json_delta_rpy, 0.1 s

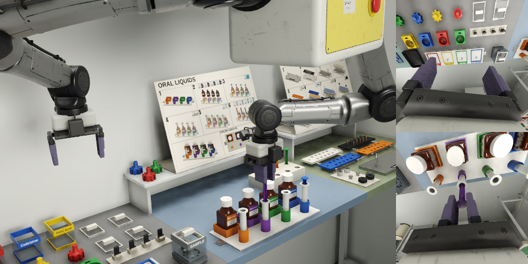R 216 -177 1020, 0 0 -100, -21 -98 0, 19. L 472 231 1159, 0 0 -100, -47 -88 0, 94. Base. Camera -389 795 1486, 63 -73 -28, -77 -64 -5

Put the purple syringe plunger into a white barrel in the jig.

{"right": {"position": {"x": 0.0, "y": -0.1, "z": -11.2}, "grip": 0.00}}
